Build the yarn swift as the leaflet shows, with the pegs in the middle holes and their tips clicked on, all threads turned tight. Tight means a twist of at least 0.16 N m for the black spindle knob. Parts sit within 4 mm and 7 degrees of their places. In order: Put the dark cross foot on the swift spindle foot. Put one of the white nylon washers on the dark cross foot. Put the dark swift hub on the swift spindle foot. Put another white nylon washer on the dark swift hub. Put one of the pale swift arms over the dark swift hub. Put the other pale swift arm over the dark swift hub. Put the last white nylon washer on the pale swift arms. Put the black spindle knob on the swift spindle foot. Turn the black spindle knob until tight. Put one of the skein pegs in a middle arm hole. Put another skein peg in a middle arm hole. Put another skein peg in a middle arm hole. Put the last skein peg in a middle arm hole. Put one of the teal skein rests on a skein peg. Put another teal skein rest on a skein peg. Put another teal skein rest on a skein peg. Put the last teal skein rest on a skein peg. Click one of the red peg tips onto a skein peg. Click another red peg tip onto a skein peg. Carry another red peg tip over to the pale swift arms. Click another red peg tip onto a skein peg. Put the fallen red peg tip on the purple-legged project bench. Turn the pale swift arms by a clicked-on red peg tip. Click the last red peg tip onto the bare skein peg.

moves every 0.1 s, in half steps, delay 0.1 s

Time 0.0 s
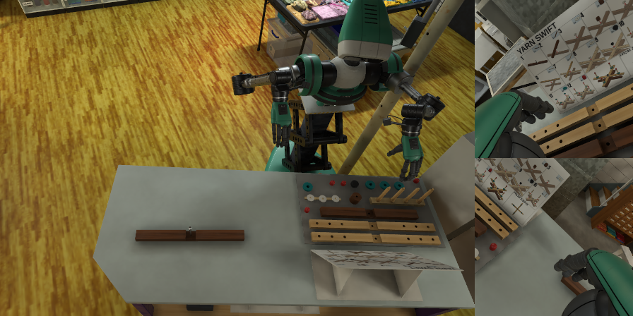C554 R568734450500600499515499401096t515488623i521606624m504606625r487607622l472604602e531742529 L678738418500600500485500599096t515512623i521394624m504394625r487393622l472396602e734728492

hold
R501494502 L501492502
R500478503e502486499 L500476503e486502499
R500460503e502468499 L500458503e474496501
R498444504497500500500e500450503 L498446504497500500500e470482505
R501444504e498442507 L498444504e474472507
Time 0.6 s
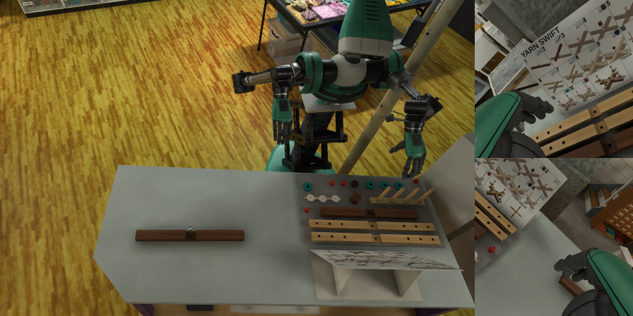C554 R568728451500600499515499401096t515488623i521606624m504606625r487607622l472604602e531739528 L678732418500600500485500599096t515512623i521394624m504394625r487393622l472396602e731727492

R500452503e498446507 L500452503e477472507
R502458499e500452506 L502460499e480472507
R502460496e500452506 L502460496e481470509
R500458497e500448506 L500460497e477468507
R499464498e500456503 L500466500502500499500e477474507
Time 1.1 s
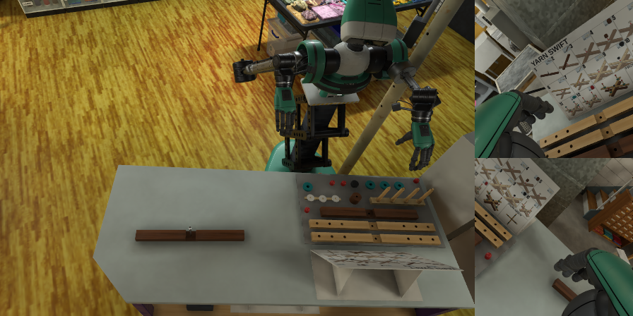C554 R568715451500600498515498401096t515488623i521606624m504606625r487607622l472604602e531722531 L678719418500600499485501599096t515512623i521394624m504394625r487393622l472396602e724718494

R500476500501500502500e503476497 L500480500e478486506
R502492499e503496492 Le484502503
Re502502496
R500504497 L500504497501500502500
hold
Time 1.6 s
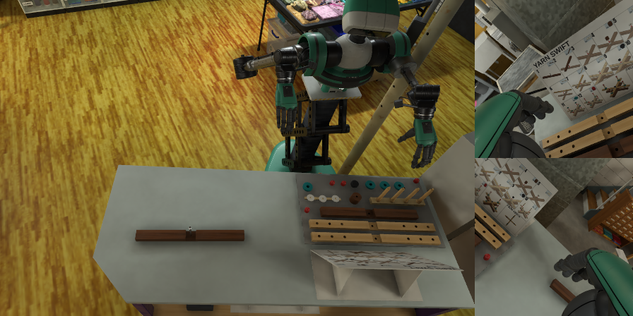C554 R568713450500600499515499401096t515488623i521606624m504606625r487607622l472604602e532719530 L678717418500600500485500599096t515512623i521394624m504394625r487393622l472396602e721718495

hold
R506502500495500486500t500504501i500496501m500496500r500496500l500497502 L514518507499504498500t500496501i500504501m500504500r500505500l500503502e528510505
R511508498489500470500t500510501i500490501m500490500r500490500l500493504 L528546507499508498500t500490501i500510501m500510500r500510500l500507504e557522511
R517516495487502455500t500511501i500488501m500488500r500488500l500491504 L545576506500510500500t500489501i500512501m500512500r500512500l500509505e578538519
R519520494486506448500t500512500i500488500m500488500r500488500l501491504 L553590506501512502500t500488500i500512500m500512500r500512500l501509504e575556527
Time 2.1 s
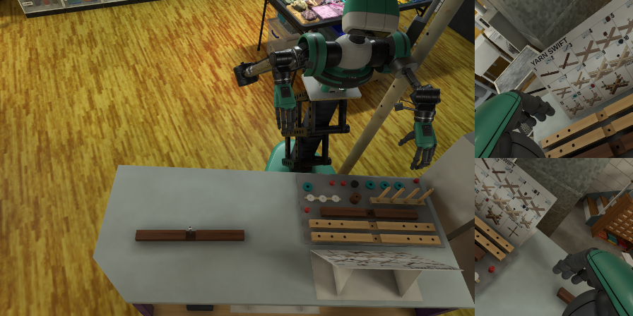C554 R570714450518598493514491401085t515497624i521596626m504598625r488598622l472598606e535733527 L683725419501600499489501599085t515503624i521404626m504402625r488402622l472402606e730722497

R519522494487510442500t500512500i500489500m500488500r500488500l501492503 L557598511501514502500t500488500i500511500m500512500r500512500l501510504e569566533
R519522494488512441500t500502500i500499500m500499500r500494500 L556596512500514500500t500488500i500511500m500512500r500512500l500509502e560566538
R519522497491514441500t500514500i500493500m500496500r500493500l500493502 L556596512500514500500t500488500i500512500m500512500r500512500l500508501
R519520497492516443500t500503500i500498500r500498500 L555594511500512500500t500493500i500502500m500501500r500505500l500506500
R520524496494518444500t500504500i500496500m500495500r500497500 L555594511500512500500t501479497i500509499m500504499r500504500l500505500
